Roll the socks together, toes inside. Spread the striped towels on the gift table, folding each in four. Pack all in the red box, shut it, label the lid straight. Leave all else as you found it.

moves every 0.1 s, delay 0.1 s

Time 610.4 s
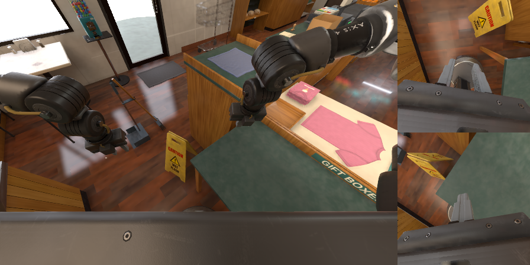C555 R540609332501597525600500498000e597516312 L419625310495599514594500534036e371530301 E500554

B494499569
B494499566
B495500561
L501500500 B496500554
B496500550
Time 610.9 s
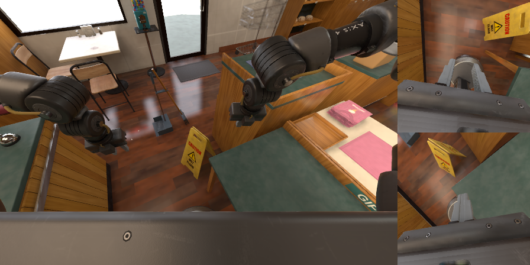C555 R540609332501597525600500498000e594516315 L419625310495599514594500534036e368530297 E500554

B496500545
R501500499 B497500539
R501500499 B498500533
B498500527
L501500501 B498500520
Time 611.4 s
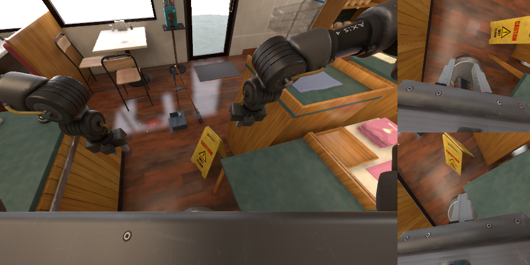C555 R540609332501597525600500499000e595516314 L419625310495599514594500534036e369530299 E500554

B499500512
R502500499 B500500506
R502500500 B497500502
B491500500
B484500499
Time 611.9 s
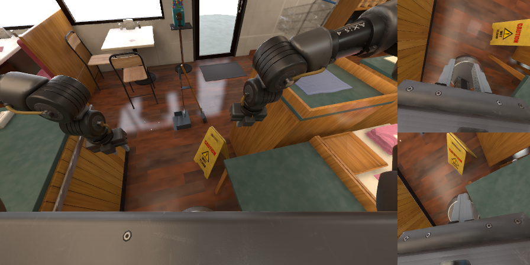C556 R541610332501597525600500499000e594516315 L419625310495599513594500534036e368530297 E500554

L500498497 B476500498
B468500498
B461500498
B455500499
B449500499
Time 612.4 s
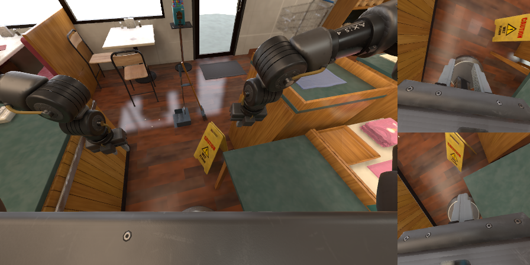C556 R541610332501597525600500498000e594516314 L419625310495599513594500534036e369530297 E500554

B443500499
B438500499
B434500499
B430500499
B428500500
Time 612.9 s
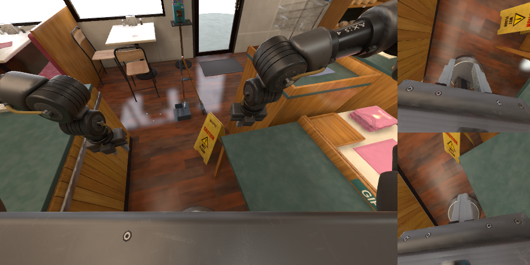C556 R541610332501597525600500499000e594516314 L419625310495599513594500534036e369530297 E500554

B425500500
B424500500
B424500499
B426500500
B426500500
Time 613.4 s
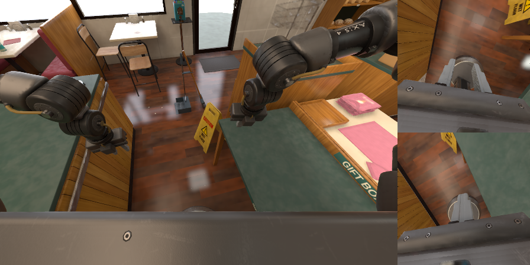C555 R541609332501597526600500499000e594516319 L419625310495599514594500534036e368530302 E500554

B428500500
B430500499
B434500499
B439500500
B443500500
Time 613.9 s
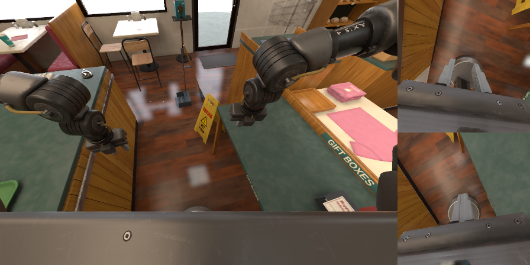C555 R541609332501597526600500499000e594516319 L419625310495599514594500534036e368530301 E500554

B449500500
B455500499
B462500500
B469500500
B477500500
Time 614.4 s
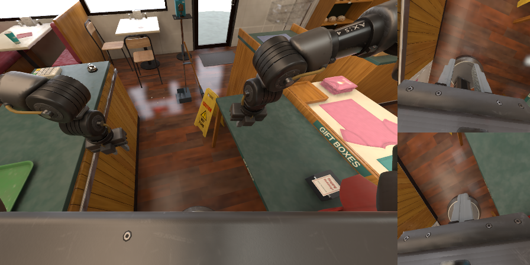C555 R541609332501597526600500499000e594516317 L419625310495599514594500534036e368530300 E500554

L500501502 B484500500
B491500500
B497500498
B500500493
B499500486
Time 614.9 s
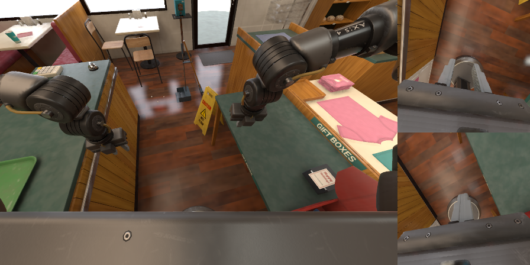C555 R541609332501597526600500499000e594516315 L419625310495599514594500534036e369530298 E500554

B498500478
L502499499 B497500470
R502499498 B496500461
R502500499 B495500454
B495500448
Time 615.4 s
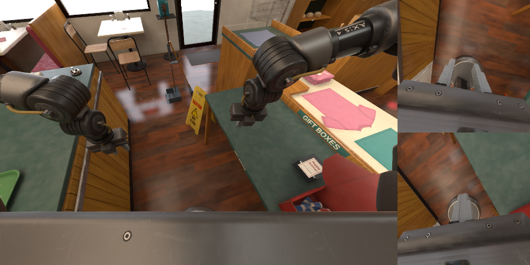C555 R541609332501597525600500498000e595516315 L420625310495599514594500534036e369530298 E500554

B495500442
B494500436
R501500499 L501500500 B493500430
B492501425
B492501422
